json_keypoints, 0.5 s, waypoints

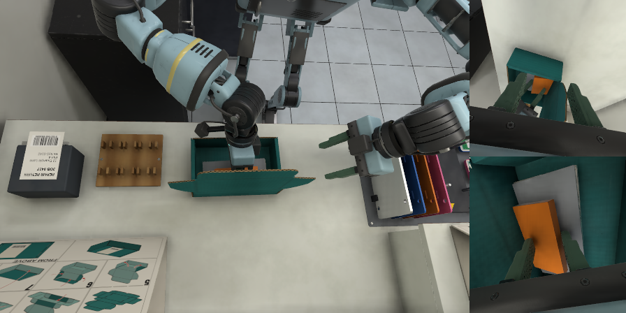R 619 -123 43, 39 6 -92, -90 -17 -40, 40. L 595 71 146, 7 -50 -86, 98 20 -4, 60. Base. Camera 815 -180 724, -33 7 -94, -9 99 10
{"right": {"points": [572.3, -130.8, 153.6, 646.2, -118.0, 55.2, 592.1, -128.0, 31.5]}, "left": {"points": [587.2, 131.1, 249.5, 634.5, 79.2, 144.2, 555.9, 62.9, 147.5]}, "base": [0.0, 0.0, 0.000]}

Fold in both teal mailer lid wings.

{"right": {"points": [578.2, -129.6, 161.7, 633.8, -120.6, 51.5, 576.2, -131.3, 38.0]}, "left": {"points": [586.8, 130.5, 249.6, 634.4, 79.0, 144.3, 555.8, 62.4, 147.5]}, "base": [0.0, -0.5, 0.000]}
